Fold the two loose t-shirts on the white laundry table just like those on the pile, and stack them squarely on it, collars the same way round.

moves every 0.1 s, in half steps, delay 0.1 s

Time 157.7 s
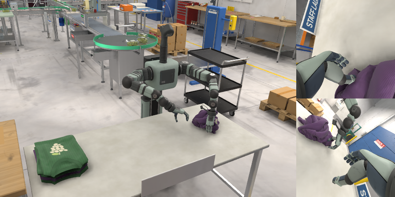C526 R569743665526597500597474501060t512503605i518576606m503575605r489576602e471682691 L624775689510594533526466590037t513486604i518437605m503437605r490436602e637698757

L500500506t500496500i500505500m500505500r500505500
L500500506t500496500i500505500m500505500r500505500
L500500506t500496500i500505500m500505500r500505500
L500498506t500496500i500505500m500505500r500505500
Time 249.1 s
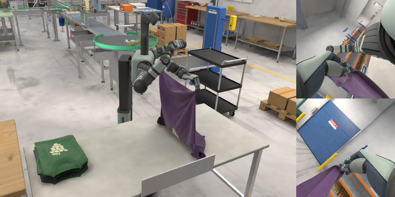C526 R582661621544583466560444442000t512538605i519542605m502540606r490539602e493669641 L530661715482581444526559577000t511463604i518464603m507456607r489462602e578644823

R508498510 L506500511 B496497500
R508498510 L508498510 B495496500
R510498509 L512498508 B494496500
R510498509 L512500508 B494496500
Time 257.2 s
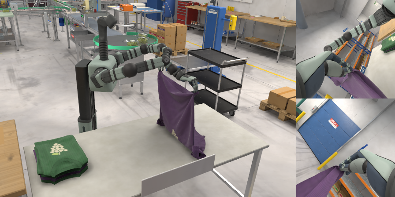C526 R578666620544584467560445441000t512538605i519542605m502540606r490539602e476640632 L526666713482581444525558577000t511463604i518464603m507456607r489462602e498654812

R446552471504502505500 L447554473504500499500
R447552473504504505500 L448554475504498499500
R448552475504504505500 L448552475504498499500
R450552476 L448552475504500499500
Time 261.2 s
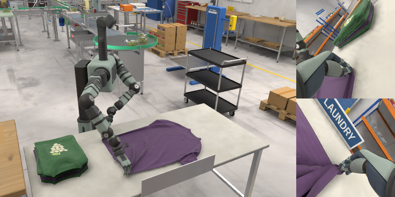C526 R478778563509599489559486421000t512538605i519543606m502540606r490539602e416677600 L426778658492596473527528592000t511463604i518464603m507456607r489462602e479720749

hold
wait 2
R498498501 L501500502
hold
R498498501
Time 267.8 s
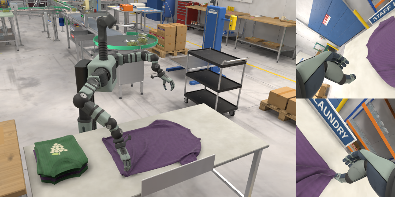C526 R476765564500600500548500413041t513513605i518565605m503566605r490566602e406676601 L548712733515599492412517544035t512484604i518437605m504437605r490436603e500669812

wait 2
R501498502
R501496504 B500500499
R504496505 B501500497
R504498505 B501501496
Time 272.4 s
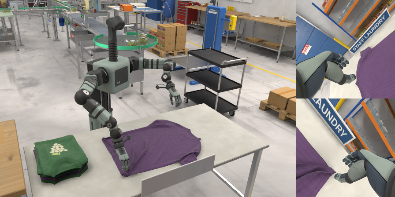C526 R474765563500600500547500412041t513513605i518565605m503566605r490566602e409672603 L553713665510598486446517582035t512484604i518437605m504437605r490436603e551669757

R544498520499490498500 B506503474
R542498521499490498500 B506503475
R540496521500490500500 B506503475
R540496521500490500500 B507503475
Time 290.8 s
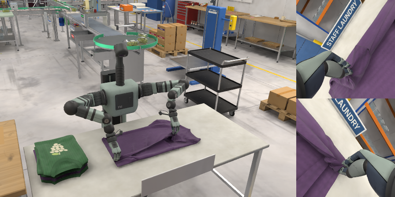C526 R459777596500600500548500412000t512530605i517542605m502541607r490539603e388696614 L555764657500600500465500594000t512469605i518456606m503457606r489462602e577704738

L521448454
L525460446500502500500e497484458
L529468440500504500500e497492452
L530480437500504500500e495490453
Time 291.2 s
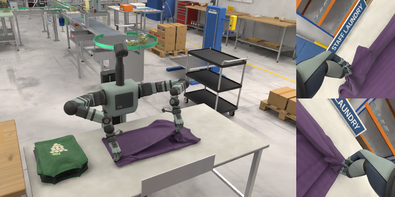C526 R459777596500600500548500412000t512530605i517542605m502541607r490539603e388696614 L559754646500600500466500594000t512469605i518456606m503457606r489462602e576699731

L529486436499504498500e493486453
L529494436499504498500e492492452
L529504436e493504447
L528518438500502500500e491506448
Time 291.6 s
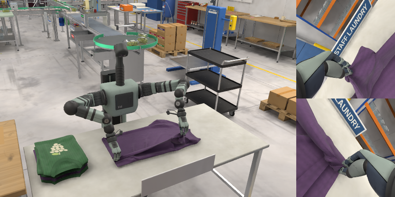C526 R459777596500600500548500412000t512530605i517542605m502541607r490539603e388696614 L566752632500600500468500595000t512469605i518456606m503457606r489462602e575697721

L527528441500504500500e490508450
L526534443e490518450
L524540450497504499500e491522452
L516538464
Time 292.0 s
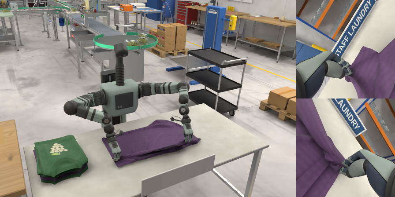C526 R459777596500600500548500412000t512530605i517542605m502541607r490539603e388696614 L572758619500600501470499596000t512469605i518456606m503457606r489462602e573699711

L509530479
L504516492
hold
hold
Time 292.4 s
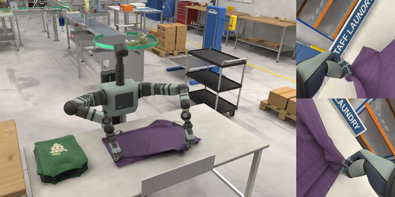C526 R459777596500600500548500412000t512530605i517542605m502541607r490539603e388696614 L574764615500600500472500596000t512469605i518456606m503457606r489462602e572702706

hold
L500498500
hold
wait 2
L502502495
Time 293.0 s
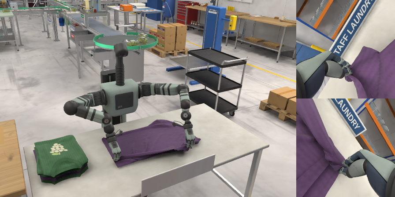C526 R459777596500600500548500412000t512530605i517542605m502541607r490539603e388696614 L574764615500600500471500596000t512469605i518456606m503457606r489462602e572702706

L507506485
L513510472
L518514461
L521518458
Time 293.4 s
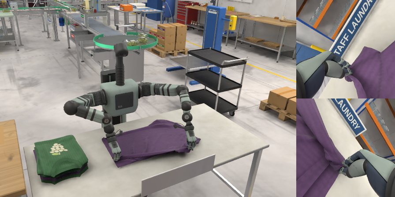C526 R459777596500600500548500412000t512530605i517542606m502541607r490539603e388696614 L576766610500600500471500596000t512469605i518456606m503457606r489462602e570702702

L519518461
L517514470
L512510481
L505504492
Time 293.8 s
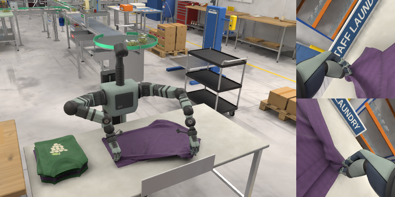C526 R459777595500600500548500412000t512530605i517542606m502541607r490539603e388695614 L580770602500600500471500596000t512469605i518456606m503457606r489462602e566704694

L502500499
hold
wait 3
L496488508500498500500
L493474515
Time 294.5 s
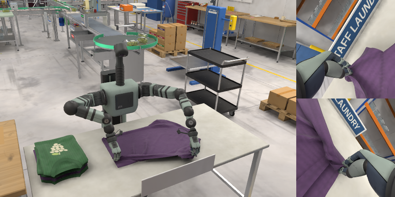C526 R459777595500600500548500412000t512530605i517542606m502541607r490539603e388695614 L581770602500600500471500596000t512469605i518456606m503457606r489462602e565705692

L488460526500496500500
L485454533500496500500
L481454541497496499500e518486536
L477456547
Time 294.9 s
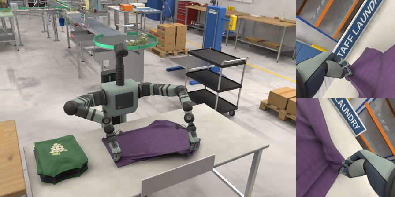C526 R459777596500600500548500412000t512530605i517542606m502541607r490539603e388695614 L578762607500600500469500595000t512469605i518456606m503457606r489462602e568701697

L476462550495498498500
L475466552493500498500
L474476557490500497500
L472482557490500497500
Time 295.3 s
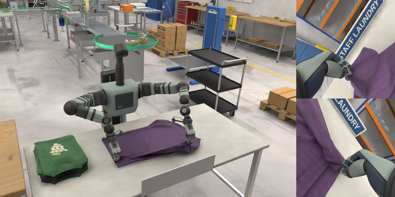C526 R459777596500600500548500412000t512530605i517542605m502541607r490539603e388696614 L573754617502600495468506595000t512469605i518456606m503457606r489462602e572698708

L471490560490500497500
L471492560488500496500
L469498561488500496500
L469502559486502497500
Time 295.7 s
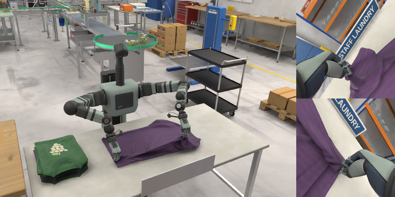C526 R459777596500600500548500412000t512530605i517542606m502541607r490539603e388696614 L568752629505599486468515594000t512469605i518456606m503457606r489462602e576699723

L471510558486502497500
L472518557488500496500
L474524555487500494500
L475530552485500495500
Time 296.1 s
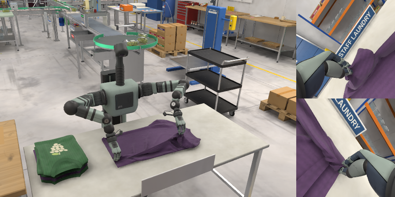C526 R459777596500600500548500412000t512530605i517542606m502541607r490539603e388696614 L562755641508597477469525592000t512469605i518456606m503457606r489462602e577704736

L475538548485500495500
L476542545485502495500
L479546540486502497500
L484548536486500497500
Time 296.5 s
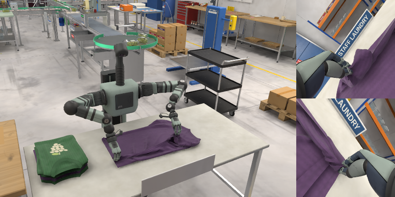C526 R459777596500600500548500412000t512530605i517542605m502541607r490539603e388696614 L558763650511594466470535589000t512469605i518456606m503457606r489462602e575712750

L488542526488500496500
L494530517492500496500
L496514508
L498504501497500499500
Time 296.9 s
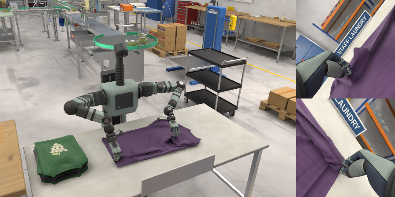C526 R459777596500600500548500412000t512530605i517542606m502541607r490539603e388696614 L556772655513591461471541586000t512469605i518456606m503457606r489462602e573717759

hold
L498498501
hold
hold
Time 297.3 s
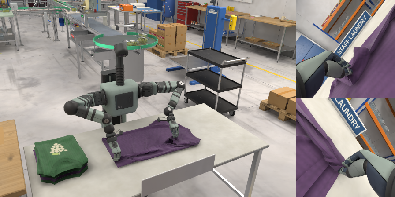C526 R459777596500600500548500412000t512530605i517542605m502541607r490539603e388696614 L556772655514591460471542586000t512469605i518456606m503457606r489462602e573717759

hold
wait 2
R497502503503500501500t504530486i499485493m502491494r499502500 L496500501505500502500t504471485i498517492m501507495r500497501
R496506506505500502500t502512495i500500499m501504498r499512501 L495502504512500504500t502489495i499502498m501496499r499491501
R496506506505500502500t501493499i500514501m500518500r499522501 L496504506515500505500t501509499i500488500m501488500r500482501
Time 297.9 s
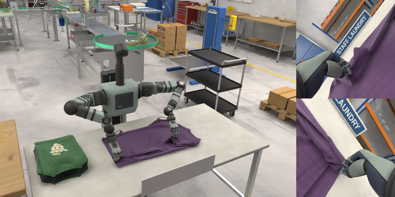C526 R459778596499600501548501413000t512530605i517543606m502542607r489540603e388696614 L555772655513592462471540587000t512468605i518455606m503456605r489460602e573717758

R496504506505500502500t501486499i500518500m501517499r500518499 L496502506515500505500t501516500i500484500m501485500r499479500
R496502506505500502500t501481500i500517499m501514499r501511499 L496500506515500505500t501519500i500484499m500486499r500484500
R496500506505500502500t500488500i500511499m501509499r501506499 L498500505515500505500t500512500i500489499m500490500r501491499
R496500506505500502500t500496500m501505499 L498500505515500505500t500504500i500496499r501496499
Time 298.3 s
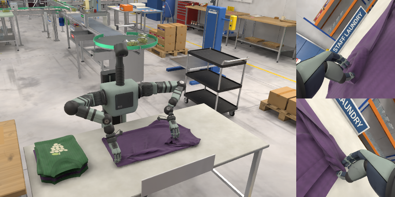C526 R459779597497600505548506413030t513517604i517560605m503559605r489560603e388696614 L555773656509596472469529591030t513483605i518440606m504441605r488439603e574715755

R498500505503500503500i500501500m500502500 L498500505515500505500
R497498503
L499500503504500500500
R499498503502500499500
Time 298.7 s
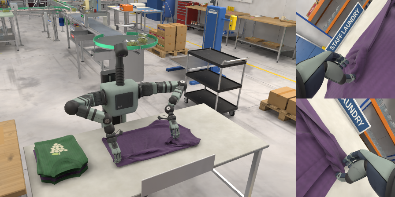C526 R458779598496600507548508413034t513516604i517562605m503563605r490563603e389695614 L555773657506598480469521593035t513484605i518437605m504437605r489437602e575713751

hold
hold
hold
R496500506 L495500504505500502500
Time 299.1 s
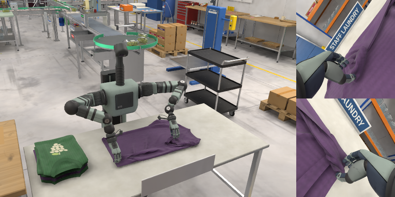C526 R458779598496600508548509413034t513516604i517562605m503563605r490563603e389695614 L555773657506598480469520593035t513484605i518437605m504437605r489437602e575713750

R493500511503500501500 L491502510512500504500
R489500517506500504500 L487502516519500506500e507494467
R486500520506500504500 L486504520526500507500e507488457
R485500523506500504500 L485504523529500508500
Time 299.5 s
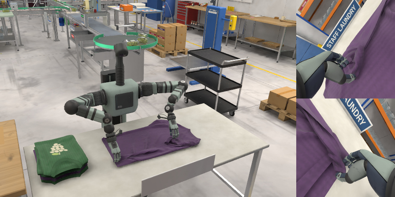C526 R457779600494599511548512413034t513516604i517562605m503563605r490563603e389695614 L553774660503600490468510594035t513484605i518437605m504437605r489437602e576711747

R486500525508500504500 L485500523529500508500
R485498527508500504500 L481500524527500509500
R482498532508500505500 L481500529527500509500
R481498535508500505500 L480498531526500507500
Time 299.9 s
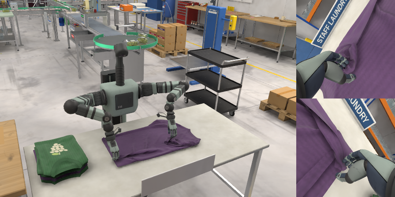C526 R454779606491598516548518414034t513516604i517562605m503563605r490563603e388694615 L549775665496599511469488594035t513484605i518437605m504437605r489437602e577707738

R481496535508500505500 L480496531524498508500
R483490528510500505500e494498502 L483490528524500508500e495470476
R488482519510502505500 L490482519522500507500e493460475
R492472512508500504500 L498470511517500504500e493458486
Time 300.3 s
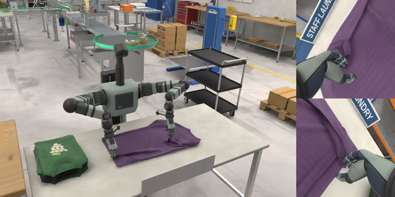C526 R450778612488597523547526415034t513516604i517562605m503563605r490563603e387692616 L545773672490595529470470590035t513484605i518437605m504437605r489437602e577703733

R496466508505500502500 L501462508512500504500e494466496
R500460504503500503500 L505458509508500504500e491464504
R500462504503500503500 L505460507508500504500e493468505
R499468503 L504466505e493474505
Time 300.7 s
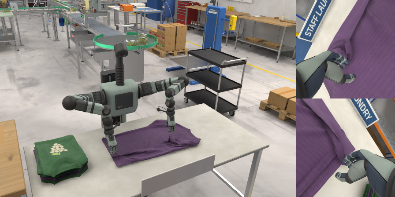C526 R449770613486595526546530416034t513516604i517562605m503563605r490563603e386689617 L546766673488592536470462587035t513484605i518437605m504437605r489437602e575695732

R498478501 L503474503503500501500e493478503
R498488501
hold
hold
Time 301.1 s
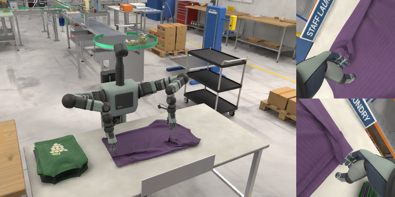C526 R449767614485595527546530416034t513516604i517562605m503563605r490563603e385686618 L547761674487592538471460587035t513484605i518437605m504437605r489437602e574690733

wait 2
B497500500
B488500501
B474501501
L495494508500500500500 B460502502
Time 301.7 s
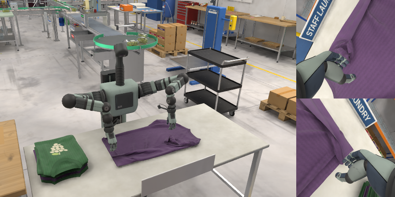C526 R449767614485595527546531417034t513516604i517562605m503563605r490563603e384686620 L546762675487591538471459587035t513484605i518437605m504437605r489437602e573690735

B449502503
L496496508 B442501503
B437502503
B435502503
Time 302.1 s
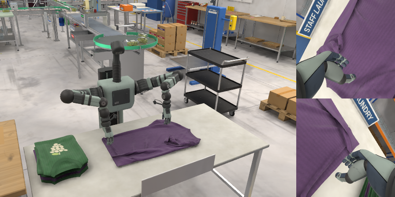C526 R441766634485595526547530417034t513516604i517562605m503563605r490563603e376686638 L537761695486591538470460586035t513484605i518437605m504437605r489437602e564690754

B438502504
B444501504
B451502503
B461501502
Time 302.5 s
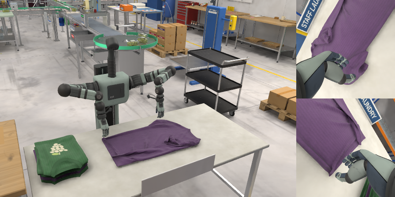C526 R430766657485595526547530417034t513516604i517562605m503563605r490563603e366686660 L526761719486591538469459586035t513484605i518437605m504437605r489437602e553690778

B474501501
B488500501
hold
hold
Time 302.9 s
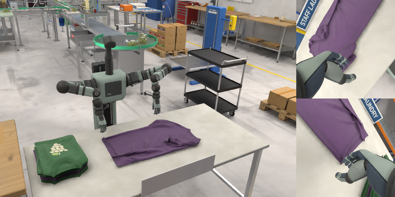C526 R425766668485595526548530417034t513516604i517562605m503563605r490563603e361686671 L521761731486591538469460586035t513484605i518437605m504437605r489437602e547690789

hold
hold
hold
hold
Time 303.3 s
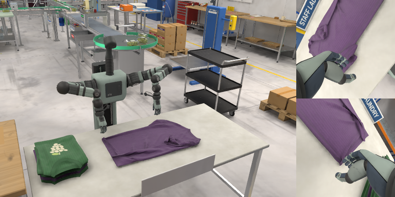C526 R426767667484595527548531418034t513516604i517562605m503563605r490563603e361686670 L522762729486591538469459586035t513484605i518437605m504437605r489437602e547690789

hold
hold
hold
hold
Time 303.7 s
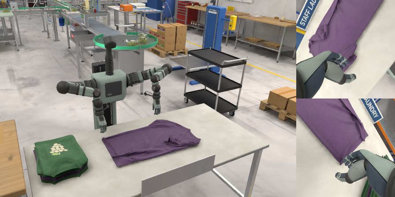C526 R426767667485595526548531418034t513516604i517562605m503563605r490563603e361686671 L521761730486591538469459586035t513484605i518437605m504437605r489437602e547690789

L506494487497504499500t500501500i500499500r500499500
L513488467492508496500e493480488
L522482445487514494500
L527480430485520493500
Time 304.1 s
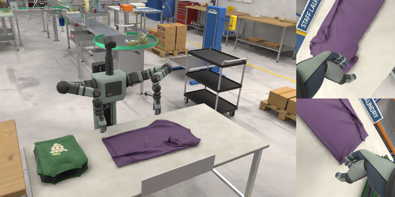C526 R426767667485595526548530418034t513516604i517562605m503563605r490563603e361686671 L523760726487592536471461588036t513485605i518437605m504437605r489436602e547689788

L531482424483522494500
L533482423481522494500
L533484422480522493500
L533488422480522493500
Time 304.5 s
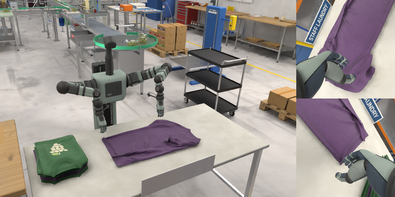C526 R426767667485595526548531418034t513516604i517562605m503563605r490563603e361686671 L530757710496596526483473595036t513485605i518436605m504437605r489436602e546686783

L533492422480522493500
L533494423480522493500
L533498423482520492500
L533500422482520492500e498518456
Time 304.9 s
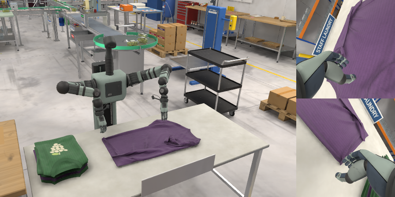C526 R426767667485595526548531418034t513516604i517562605m503563605r490563603e361686671 L537755693505599513498487599036t513485605i518436605m504437605r489436602e545687776

L533506422483518494500
L533510422483516496500
L531512422483516496500
L531514424485516495500
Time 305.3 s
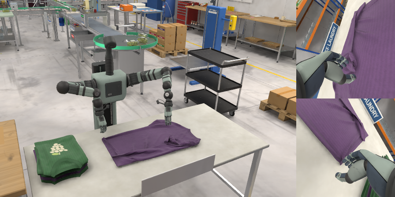C526 R426767667485595526548530418034t513516604i517562605m503563605r490563603e361686671 L544756675510599500511499599036t513485605i518436605m504437605r489436602e544690767

L531518424483516496500
L529522425483518494500
L525526437480520493500
L522530449481520494500
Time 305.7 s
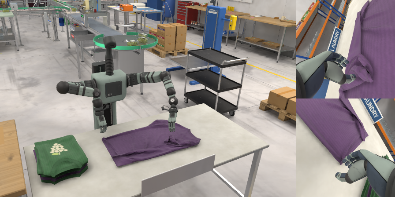C526 R425767667485595526548531418034t513516604i517562605m503563605r490563603e361686671 L551760658513598487523509597036t513485605i518436605m504437605r489436602e541696755

L516548462486516497500
L507566472493512498500
L503564484
L500548494
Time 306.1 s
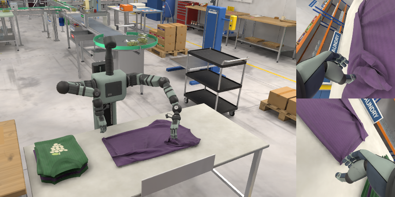C526 R426767667485595526548530418034t513516604i517562605m503563605r490563603e361686671 L555771649513596476535518592036t513485605i518436605m504437605r489436602e538706747

L498524501
hold
hold
L499498503
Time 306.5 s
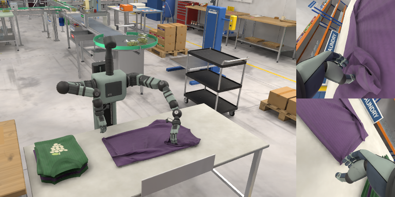C526 R425767667485595526548531418034t513516604i517562605m503563605r490563603e361686671 L555777648513596476536518592036t513485605i518436605m504437605r489436602e537711744

L499498503502500499500t500497500i500501500m500502500r500502500
L501500502507500495500t500494500i500504500m500505500r500505500
L501498502512500491500m500505500
L501498504514500491500t500495500i500504500m500505500r500505500
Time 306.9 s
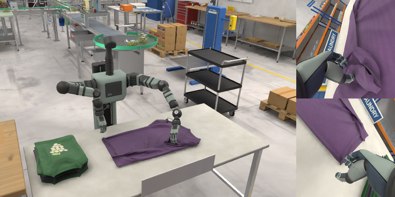C526 R426767667485595526548531418034t513516604i517562605m503563605r490563603e361686671 L555777648514597478536516592033t513483605i518437605m504439605r489438602e537710743

L500498504511500494500t500495500i500504500m500505500r500505500
L500500506507498497500t500495500i500504500m500505500r500505500
L501500508504498499500t500495500i500504500m500505500r500505500
L501498508502500499500t500495500i500504500m500505500r500505500
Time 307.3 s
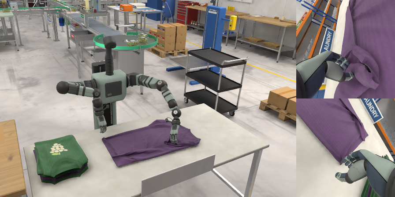C526 R425767667485595526548531418034t513516604i517562605m503563605r490563603e361686671 L555778648519597486536506593021t513477605i518443605m504445605r489444602e534708740

L501498508t500495500i500504500m500505500r500505500
L501498508t500495500i500504500m500505500r500505500
L501500508t499495500i500504500m500505500r500505500
L501498508t499495500i500504500m500505500r500505500
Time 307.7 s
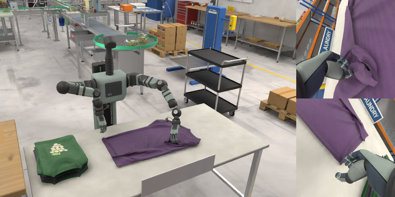C526 R425767667485595526548531418034t513516604i517562605m503563605r490563603e361686671 L556778650519597487536505593010t513471605i518447605m504451606r489450602e535708741

L501498508t500494500i500504500m500506500r500505500
Lt500494500i500505500m500506500r500505500
L500500504t500494499i500505500m500506499r500505500
Lt500493499i500505500m500506499r500505500
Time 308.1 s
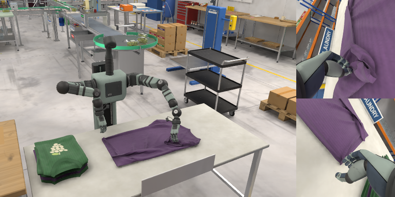C526 R425767667485595526548531418034t513516604i517562605m503563605r490563603e361686671 L556778651519597487536506593000t513466605i518452605m504457606r489456602e535708742

Li500506500r500505500
Lt500497499i500506499
Li499508498
Lt500488497i499506498m500503498
